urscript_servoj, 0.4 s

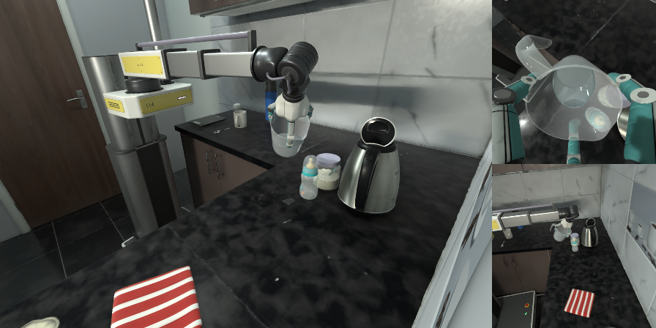R joints 2 162 169 32 -112 1, 733 94 225, -36 51 -78, 93 15 -33, 109, tips 0 -62 147, 53 31 147, -55 31 147. Torso joints 819. Camera 1092 -535 462, -59 67 -45, 77 64 -6
servoj([0.0407, 0.162, 0.169, 0.5615, -1.9595, 0.0206])
rq_move(60)
set_thumb([0.000, -0.062, 0.147])
set_index([0.053, 0.031, 0.147])
set_middle([-0.055, 0.031, 0.147])
set_torso([0.819])

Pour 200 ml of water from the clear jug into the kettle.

servoj([0.0207, 0.178, 0.185, 0.7367, -1.9134, 0.3634])
rq_move(87)
set_thumb([0.000, -0.040, 0.147])
set_index([0.019, 0.009, 0.142])
set_middle([-0.019, 0.012, 0.143])
